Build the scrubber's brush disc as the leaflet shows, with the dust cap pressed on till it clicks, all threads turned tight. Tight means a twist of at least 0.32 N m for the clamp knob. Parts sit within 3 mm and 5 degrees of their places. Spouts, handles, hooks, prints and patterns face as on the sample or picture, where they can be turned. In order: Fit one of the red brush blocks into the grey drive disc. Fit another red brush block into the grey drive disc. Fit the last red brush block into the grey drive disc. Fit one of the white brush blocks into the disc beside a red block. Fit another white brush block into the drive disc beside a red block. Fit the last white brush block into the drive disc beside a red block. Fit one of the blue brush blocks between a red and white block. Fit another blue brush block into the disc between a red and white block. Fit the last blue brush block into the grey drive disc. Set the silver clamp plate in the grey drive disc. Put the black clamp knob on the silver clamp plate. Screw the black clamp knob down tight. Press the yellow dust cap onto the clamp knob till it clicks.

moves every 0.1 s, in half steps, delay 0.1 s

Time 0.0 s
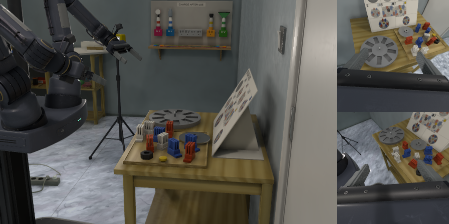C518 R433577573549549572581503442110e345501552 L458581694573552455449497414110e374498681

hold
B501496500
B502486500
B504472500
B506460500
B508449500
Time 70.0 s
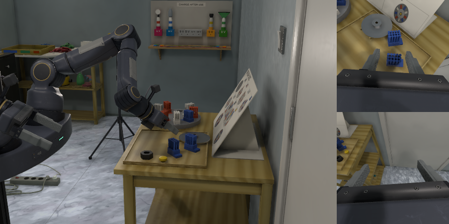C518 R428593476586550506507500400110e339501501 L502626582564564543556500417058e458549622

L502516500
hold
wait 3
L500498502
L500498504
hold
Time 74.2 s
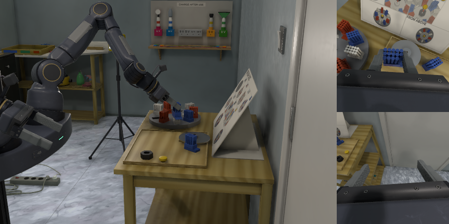C518 R428592476586550506507500400110e340500501 L509618630574565518524500403040e428528664

L506498605500518500500
L506498603500518500500
L506498605500520500500
L505498601500518500500
L505498601500518498500
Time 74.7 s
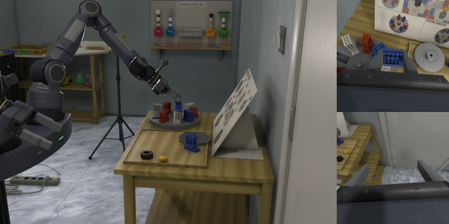C518 R428592476586550506507500400110e340500501 L511618661576565503504500400040e413526674

L504498603500520498500
L502498605500520500500
L505498601500518500500
L505506601500518500500
L503518595500518500500
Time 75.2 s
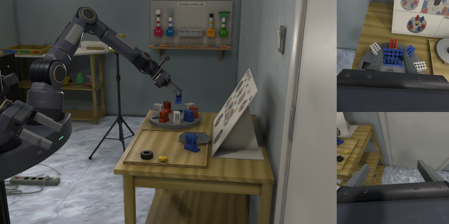C518 R428592476586550506507500400110e340500501 L513619689576564490487500401040e405534684

L503530577498516498500
L503542561500514498500
L500548538500510500500
L500546520500506500500
L499536508
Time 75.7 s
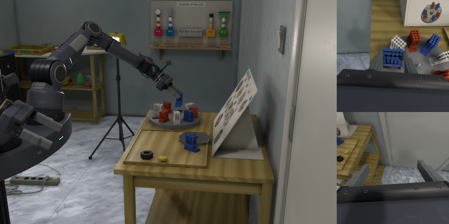C518 R428592476586550506507500400110e340500501 L513629706574564480474500403040e408550692

L500528502
L498514500
hold
hold
hold
hold
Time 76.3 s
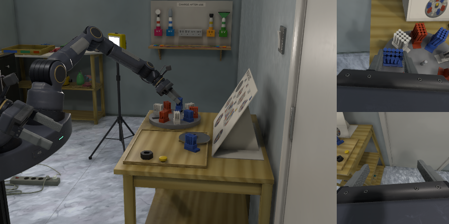C518 R428592476586550506507500400110e340500501 L514635707574564479473500404040e409556693

hold
L498496496
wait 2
L498496500500502500500
hold
L498498498
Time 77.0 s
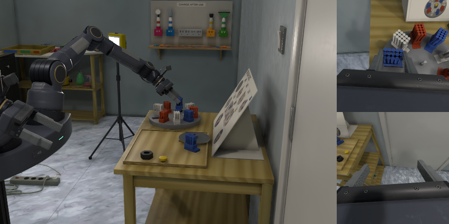C518 R428592476586550506507500400110e340500501 L514635707574564479473500404040e409555693

L500502498
L500506498
L500512498
L498514498
L498514500
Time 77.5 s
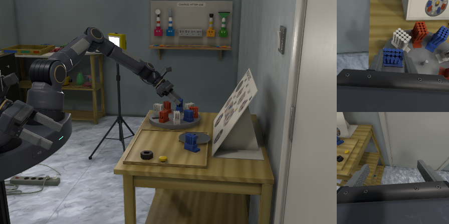C518 R428592476586550506507500400110e340500501 L514637707574564479473500404040e409557694

L498512500500500500519
hold
L498500498
hold
hold
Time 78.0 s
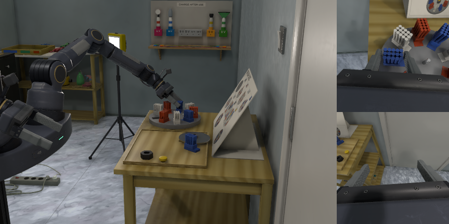C518 R428592476586550506507500400110e340500501 L514639707574564479473500404050e410559694

hold
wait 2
L490474499
L482448496e478462496
L476424483502504500500e471442489
L474418463502510500484
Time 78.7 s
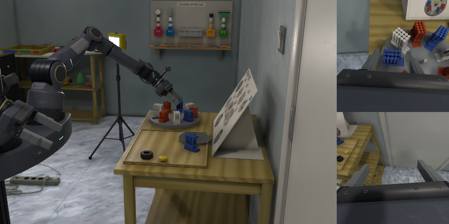C518 R428592476586550506507500400110e340500501 L512634706574564479473500404059e407555694

L481428433500512500500
L490450408500512502500
L500474395500514502500
L506490392500514500500
L509498386500514500500
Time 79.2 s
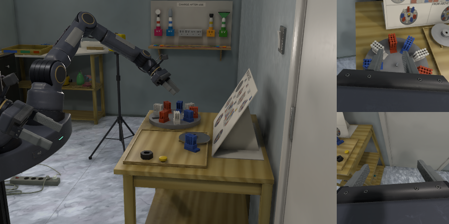C518 R428592476586550506507500400110e340501501 L509619688571565472463500407043e403539687

L509500386500512500500
L509502388500512502500e522492486
L507502386500514502500e528494485
L506502390500514500500
L508502390500512500500
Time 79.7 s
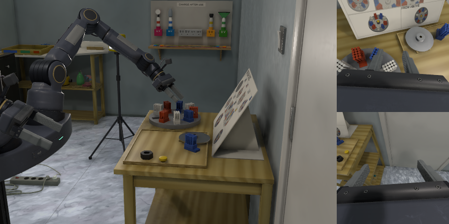C518 R428592476586550506507500400110e340501501 L511619660567566465453500412043e409535683

L509502388500512500500
L506502390500512500500
L507502388500512500500
L509502388502512502500
L509504388502512502500
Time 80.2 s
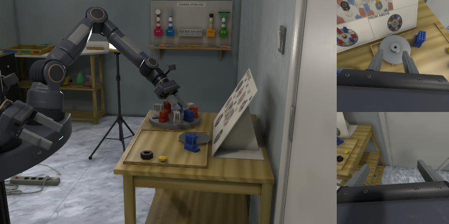C518 R428592476586550506507500400110e340500501 L514621628562566457442500418043e420533675

L508508394500512500500
L509514406500512500500
L509520422500510500500
L509528439500508500500
L509532457500506500500
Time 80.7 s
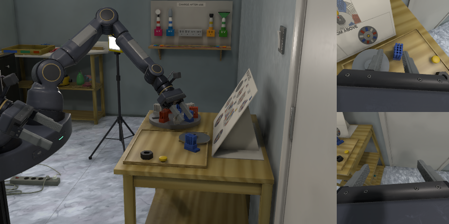C518 R428592476586550506507500400110e340500501 L517623603556567451434500425043e434534663

L507530473
L506524487
L501514494
hold
hold
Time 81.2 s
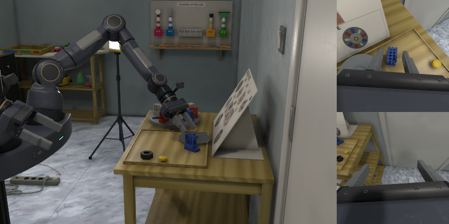C518 R428592476586550506507500400110e340500501 L519631594554567449432500427043e441541661

hold
hold
hold
L500498502
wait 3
L502518496
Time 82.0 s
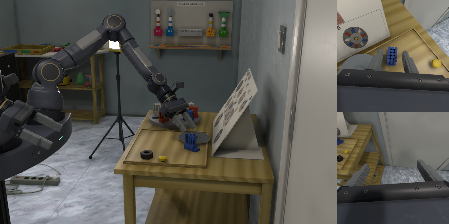C518 R428592476586550506507500400110e340500501 L519631594554567449432500427043e441541661

L507538491
L509542491
L507530493
L502516496
L500504498500500500500
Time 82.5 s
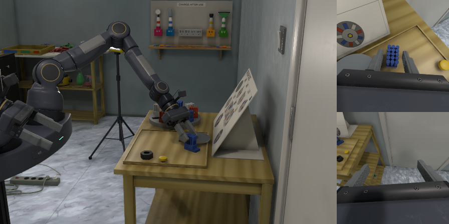C518 R428592476586550506507500400110e340500501 L521640592554567449432500427043e445548661

hold
L498498500500500500460
L498498500500500500460
L498498500500500500460
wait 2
L498498502500500500470
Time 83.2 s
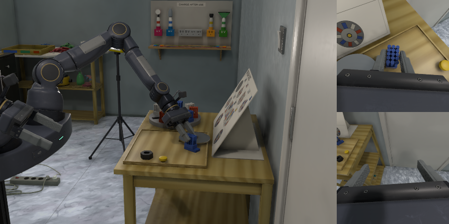C518 R428592476586550506507500400110e340500501 L521640592554567449432500427025e446548661

hold
hold
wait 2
L495476508500496500500
L492452519500492500500
L483438546500484500500
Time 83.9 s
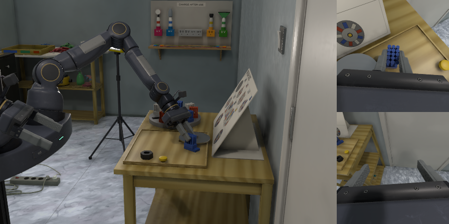C518 R428593476586550506507500400110e340500501 L521640593554567449432500427024e445547661

L472442569500476500500
L464450589500472500500
L461460598500470500500
L460468602500470500500
L458468602500470500500
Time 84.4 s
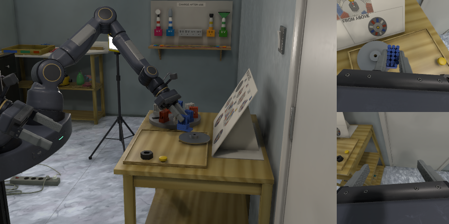C518 R428592476586550506507500400110e340500501 L514625612564567463450500413024e429532666

L459470600500470500500
L459472600500472500500e430466512
L458470604500470500500
L459472600500470500500
L458472602500470498500
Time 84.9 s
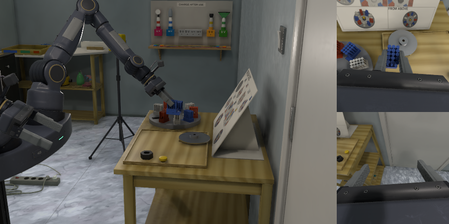C518 R428592476586550506507500400110e340500501 L503617640572567482476500403024e409522672

L456472602500470498500
L456478604500472500500
L456488604500470500500
L461516596500470500500
L467546579502472500500
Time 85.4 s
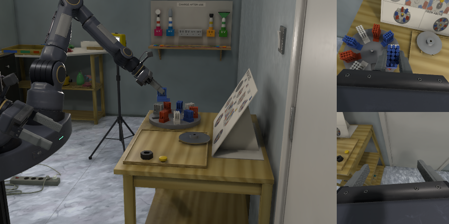C518 R428592476586550506507500400110e340500501 L493611665574567500501500400024e392517672

L476566556502474500500
L484572530500478500500
L493568511500486500500
L498558502
L498544500
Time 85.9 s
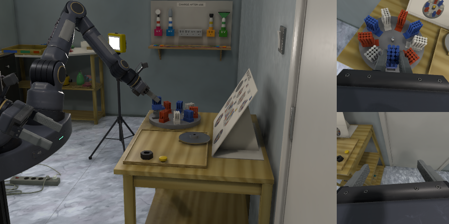C518 R428592476586550506507500400110e340500501 L486627681572567518524500403024e394529683

L498528500e510526515
L498514500
hold
hold
hold
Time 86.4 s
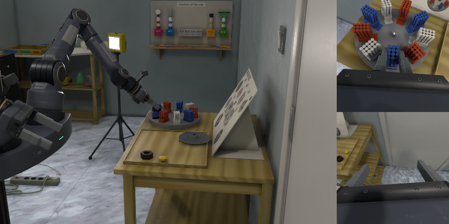C518 R428592476586550506507500400110e340500501 L486635681572567518525500403024e396536688

L500502498
L500506498500498500500
L498512498
L498514498
L498514500
L498512500500500500519
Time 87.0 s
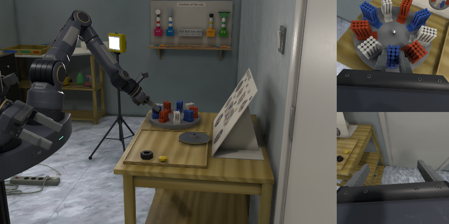C518 R428592476586550506507500400110e340500501 L486637681572567519525500403024e397538689

L498506500
hold
hold
hold
hold
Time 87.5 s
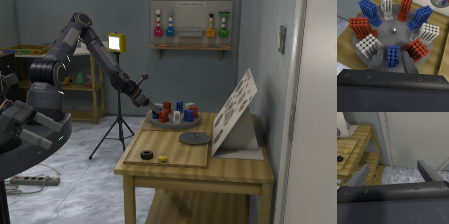C518 R428592476586550506507500400110e340500501 L486639681572567519525500403042e398540690

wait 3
L492476497
L487454490500500500510
L500446468500504502500
L518456444499506506500
L539474424499508510500
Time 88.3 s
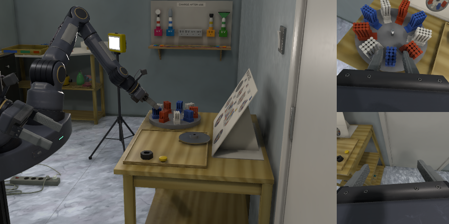C518 R428592476586550506507500400110e340500501 L485632678572567518524500403043e397532685

L552492413499510510500
L558498410499512510500
L558500410499512512500
L556500412499510512500
L556500410499510510500
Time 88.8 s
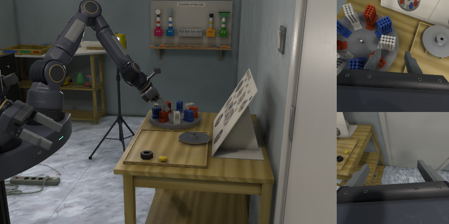C518 R428592476586550506507500400110e340500501 L499629656566574511515501401053e415526672

L556498410499510510500
L554498412497510510500
L554498412497510510500
L552502417499510510500e552526466
L547508427499510510500
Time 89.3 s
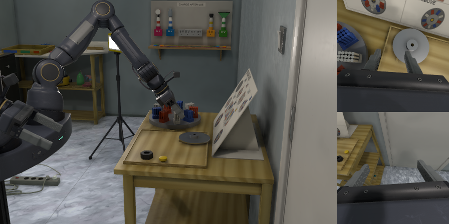C518 R428592476586550506507500400110e340500501 L513629634560580504507500400053e432527658

L539516442499508508500
L528530465500504504500
L518538486
L511536495
L506526501
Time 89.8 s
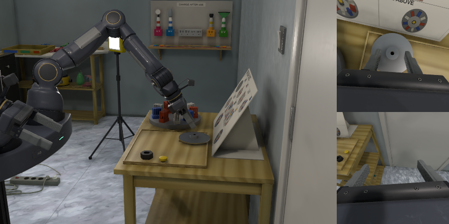C518 R428593476586550506507500400110e340501501 L525636619554584500500500400053e443536653

L500516500
hold
hold
hold
L502512502
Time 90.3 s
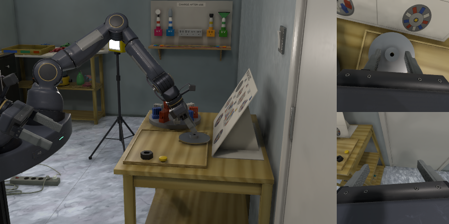C518 R428592476586550506507500400110e340501501 L525640618555584500500500400053e445539652

L504528502
L504530502500502502500
L502522500
L500512500
L498504500
